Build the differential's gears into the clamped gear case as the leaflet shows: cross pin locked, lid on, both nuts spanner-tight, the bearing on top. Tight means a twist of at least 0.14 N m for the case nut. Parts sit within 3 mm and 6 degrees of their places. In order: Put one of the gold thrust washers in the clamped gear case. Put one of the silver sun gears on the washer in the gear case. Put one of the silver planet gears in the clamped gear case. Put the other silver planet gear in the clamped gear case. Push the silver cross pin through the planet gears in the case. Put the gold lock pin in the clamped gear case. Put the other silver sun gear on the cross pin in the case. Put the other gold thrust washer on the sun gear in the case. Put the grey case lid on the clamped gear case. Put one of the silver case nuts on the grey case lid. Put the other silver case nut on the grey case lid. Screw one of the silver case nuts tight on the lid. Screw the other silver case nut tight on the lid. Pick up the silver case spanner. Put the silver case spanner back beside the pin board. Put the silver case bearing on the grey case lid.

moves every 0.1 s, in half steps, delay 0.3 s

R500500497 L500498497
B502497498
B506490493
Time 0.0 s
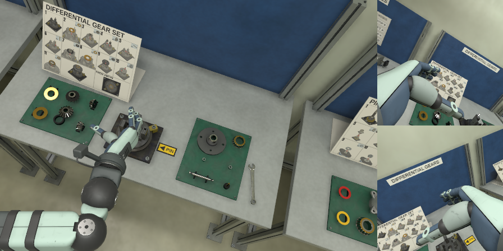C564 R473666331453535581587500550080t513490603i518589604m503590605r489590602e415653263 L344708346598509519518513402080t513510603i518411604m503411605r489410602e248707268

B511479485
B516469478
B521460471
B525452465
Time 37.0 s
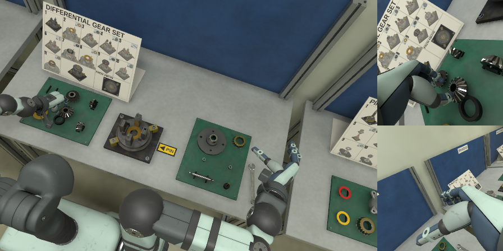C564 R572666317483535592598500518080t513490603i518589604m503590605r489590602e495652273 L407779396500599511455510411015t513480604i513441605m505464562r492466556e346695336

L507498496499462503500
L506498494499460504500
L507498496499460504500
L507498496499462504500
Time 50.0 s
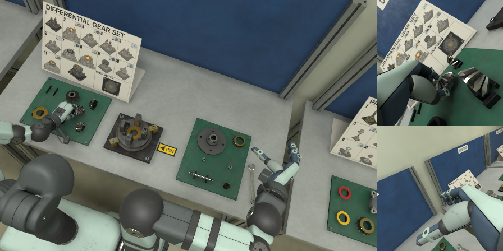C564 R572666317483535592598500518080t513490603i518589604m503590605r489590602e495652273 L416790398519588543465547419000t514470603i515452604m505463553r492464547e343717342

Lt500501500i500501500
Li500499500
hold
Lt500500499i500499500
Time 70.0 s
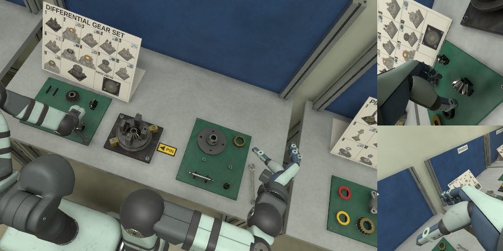C564 R573666317483535592598500518080t513490603i518589604m503590605r489590602e495652273 L423779382472595510467500405035t512493605i513428605m505463562r492466556e393677348

L499524498
L501522497
L499514496
hold
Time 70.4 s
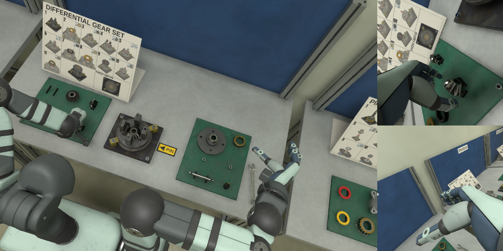C564 R573666317483535592598500518080t513490603i518589604m503590605r489590602e495652273 L423786383472595510466500406035t512493605i513428605m505463562r492466556e395681352

hold
hold
Lt500499500i500503500
Lt500497500i500505500
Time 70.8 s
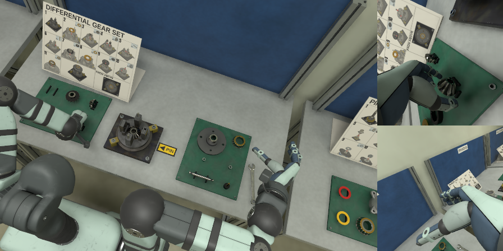C564 R573666317483535592598500518080t513490603i518589604m503590605r489590602e495652273 L423788383472595510466500406035t512493605i513428605m505463562r492466556e396683353

hold
Lt500497500i500505500
Lt500497500i500505500
Lt500497500i500505500
Lt500497500i500505500
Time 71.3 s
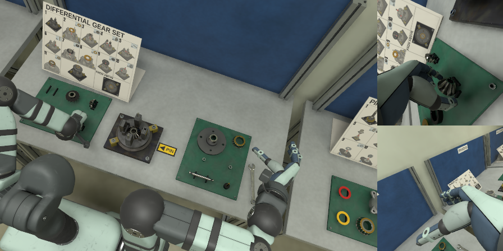C564 R573666317483535592598500518080t513490603i518589604m503590605r489590602e495652273 L423788383472595510466500406029t512490605i513434605m505463562r492466556e396683353

Lt500496500i500505500
Lt500496500i500505500
Lt500498499i500503499
Lt501493499i501508498m500500499r500500499
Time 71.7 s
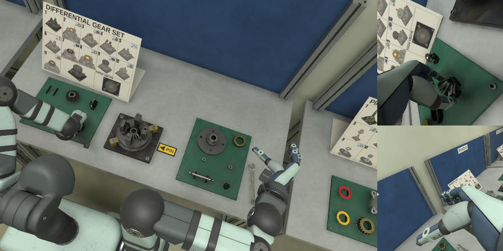C564 R573666317483535592598500518080t513490603i518589604m503590605r489590602e495652273 L423788383472595510466500406024t513488605i513439606m505463562r492466556e396683353

Lt501487498i502513497m500500497r500500497
Lt501485498i502514497
Lt501484497m500500497
Li501514496m500500497r500500498
Lr500500498
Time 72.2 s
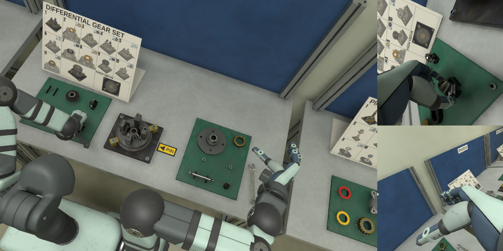C564 R573666317483535592598500518080t513490603i518589604m503590605r489590602e495652273 L423788383472595510466500406022t513487605i513441605m505463560r492466554e396683353

Li501515496m500500497r500500498
hold
Lt501487498i502512497m500500498r500500498
L500498500t500492499i501508499m500500498
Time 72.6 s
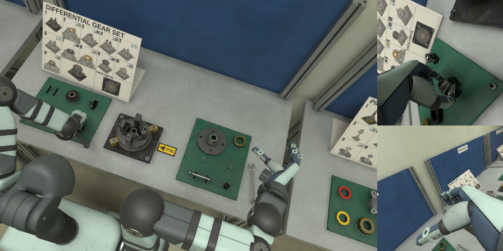C564 R573666317483535592598500518080t513490603i518589604m503590605r489590602e495652273 L423788383472595510466500406021t513486604i513441605m505463557r492466551e396683353

Lt500493499i501506499m500499498r500499498
L502498499
Lm501500500
Lt501493499m500500501
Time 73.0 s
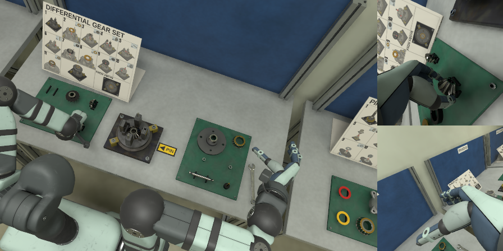C564 R573666317483535592598500518080t513490603i518589604m503590605r489590602e495652273 L423788383472595510466500406022t512486604i513440605m505463554r492466549e396683353

hold
L499492498
L499484498
L499480498
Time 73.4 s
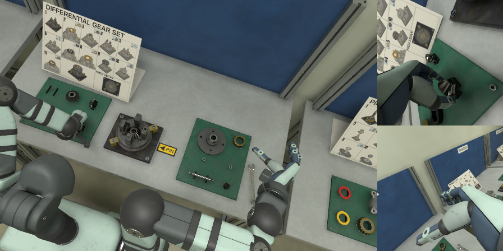C564 R573666317483535592598500518080t513490603i518589604m503590605r489590602e495652273 L423788383472595510466500406023t512487604i513440605m506462554r492465549e396683353

L501478497
L506468498t500492499i501508498
L513456496t500491499i501510498
L528436495t500489499i501511498m500500499r500499499
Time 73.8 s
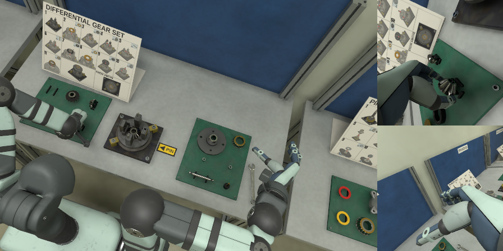C564 R573666317483535592598500518080t513490603i518589604m503590605r489590602e495652273 L423785383472595510466500406023t513487604i513440605m505462554r492465549e395680351

L544418492499498498500t500487498i501512497
L560414491t501486498i502513497
L572420489499498496500t501485497i503515496m500500499r500500499
L580428488i502513497e535474467
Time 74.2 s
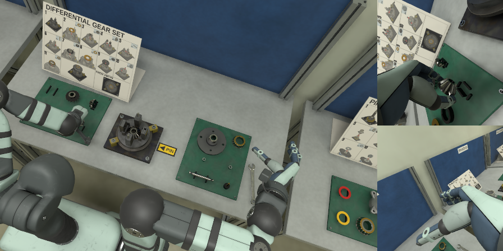C564 R573666317483535592598500518080t513490603i518589604m503590605r489590602e495652273 L429772382472596510466500406022t513487605i512441605m505462554r491464548e395672343

L585438489499498496500t501492498i501507498r500500499
L593460488499498496500t499506502i498491503m500501509r500502508
L566480491t499504503i498493504
L525496494t499502502i499495503
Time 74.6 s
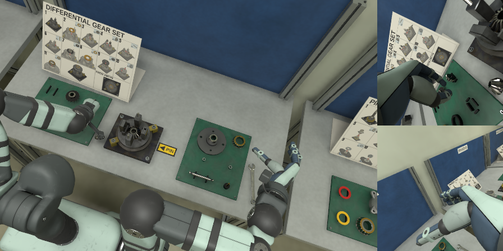C564 R573666317483535592598500518080t513490603i518589604m503590605r489590602e495652273 L446756380474596509467500405001t514472602i515455602m505462553r492464547e403665335

L499500498499500498500t500497501i500502501r500500503
Lt500495500i501505500m500500501
Lt499495500i500505500
Lt499495500i500506500
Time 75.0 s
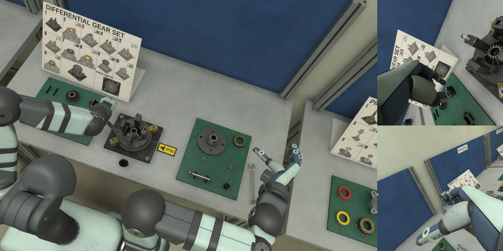C564 R573667317483535592598500518080t513490603i518589604m503590605r489590602e495652273 L455754379475597508468500405005t513474604i513449605m505463562r492466555e409665333

Lt500496500i501506500
Lt500496500i501505499
Lt500496500
Lt500496500
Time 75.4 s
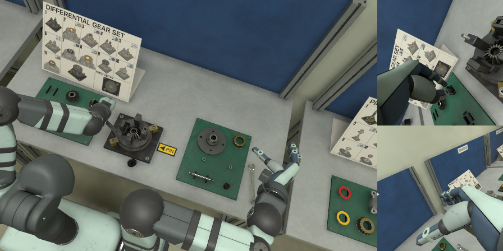C564 R573666317483535592598500518080t513490603i518589604m503590605r489590602e495652273 L455754379476597508468500405000t512469604i514455606m505464562r492466556e409665334

Lt501498499i500501499
Lt501496499r500500499
Lt501497499
Lt500495499i500501500m500500499
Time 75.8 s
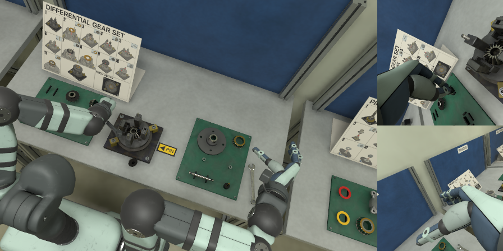C564 R573666317483535592598500518080t513490603i518589604m503590605r489590602e495652273 L455754379476597508468500405000t512468605i515459605m505464562r492466556e409665334

Lt500496499
hold
Lt501494498i501504498m500500499r500500499
L493498498500494500500t501498499i500500499
L484498497501486497500t501510501i499487502m500500501r500500501
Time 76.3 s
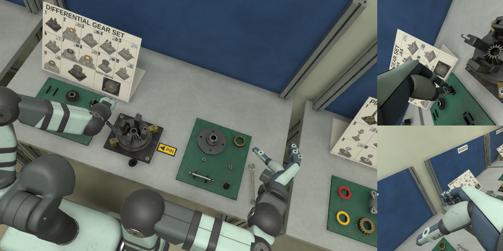C564 R573666317483535592598500518080t513490603i518589604m503590605r489590602e495652273 L455754379476597508468500405000t512468605i514458605m505464561r492466555e409665334

L475498496501476496500t500521500i498476501
L469498496501468496500t500523500i499475500
L465498495501464496500
L465498495501464496500i500492499
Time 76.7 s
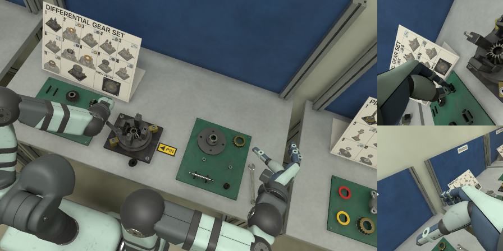C564 R573666317483535592598500518080t513490603i518589604m503590605r489590602e495652273 L451754378477597505480500402013t513479605i513443607m505464562r492466555e409665333

L465496495501462496500
L463496496501462496500
L463498496501462496500
L463498496501462496500
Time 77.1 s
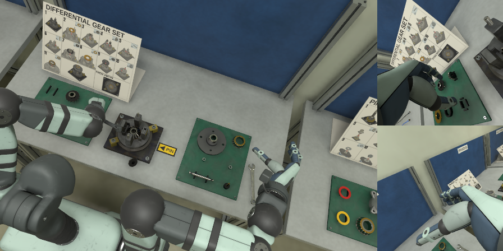C564 R573666317483535592598500518080t513490603i518589604m503590605r489590602e495652273 L444754377480598499508501400031t512491605i513431605m505464562r492466555e410664332

L465498495501462496500
L465496495501462496500
L462498494501462496500
L462498494503464495500e501494491
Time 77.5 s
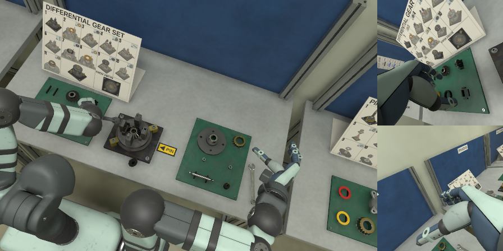C564 R573666317483535592598500518080t513490603i518589604m503590605r489590602e495652273 L438754377483598495532501405031t512491605i513431605m505464562r492466555e410664332

L471498495501464496500e508496491
L483498493501462496500
L490500495501462496500e518504498
L494500496501462496500e525500492
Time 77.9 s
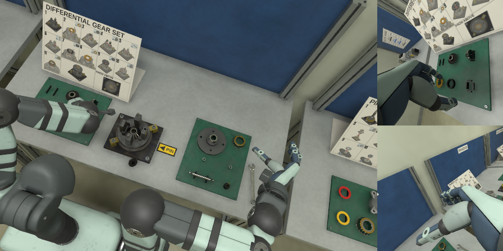C564 R573666317483535592598500518080t513490603i518589604m503590605r489590602e495652273 L431753376490599492559499420031t512491605i513431605m505464562r492466555e410663331

L496498495499462496500
L497498492499462496500
L497500492499464496500e518508503
L498500494501464496500e522504497
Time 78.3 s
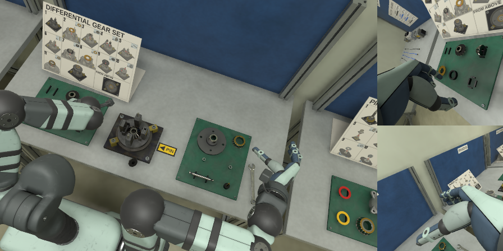C564 R573666317483535592598500518080t513490603i518589604m503590605r489590602e495652273 L430753375495599490578497437031t512491605i513431605m505464562r492466555e414664331

L498500494501462496500
L500500494501462496500
L498500494499462496500e512508504
L498500494499462496500e515506499
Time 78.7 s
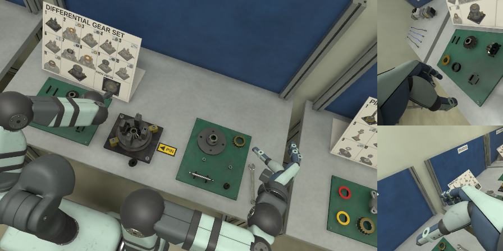C564 R573666317483535592598500518080t513490603i518589604m503590605r489590602e495652273 L430753374501599489592495461031t512491605i513431605m505464562r492466555e417665331

L500500494501462496500
L502500493501464496500
L501500491498464494500
L503502491498462494500e504506505
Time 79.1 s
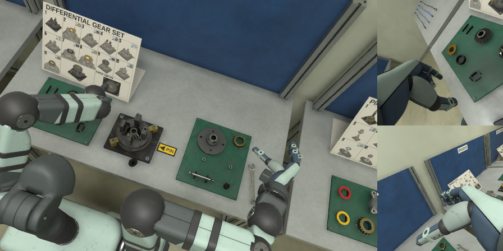C564 R573666317483535592598500518080t513490603i518589604m503590605r489590602e495652273 L431754373508599490599491491031t512491605i513431605m505464562r492466555e419667332

L518502484501462496500e507504502
L535502472503462495500e504508507
L547504465502462493500
L551504464502462493500
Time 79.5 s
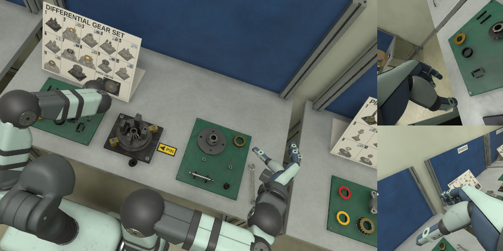C564 R573666317483535592598500518080t513490603i518589604m503590605r489590602e495652273 L433754371513599492598488515031t513491605i513431605m505464562r492466555e419668334

L553504463502464493500e500508513
L554506461500464494500e499510515
L558508458500462494500
L566508457502462493500
